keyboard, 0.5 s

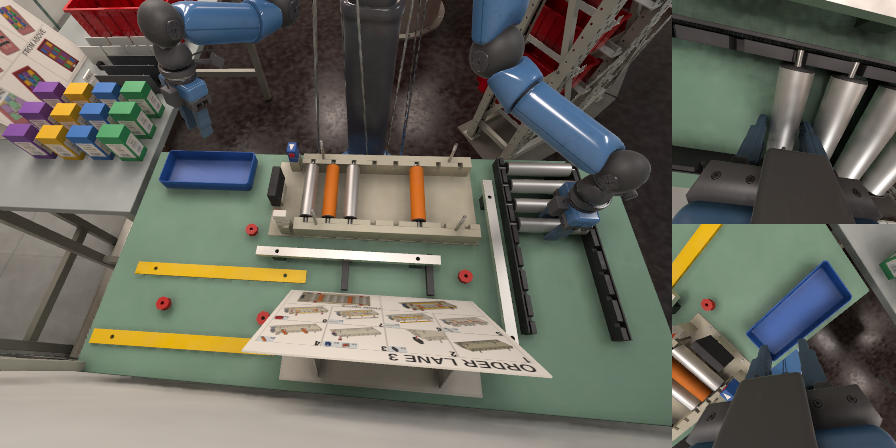R -365 544 534, -12 98 -17, -82 0 58, 40. L 477 705 320, 0 100 0, 8 0 100, 47. Base. Camera 730, -6 90 43, 100 6 0

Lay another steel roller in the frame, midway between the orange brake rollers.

L> a1 x22
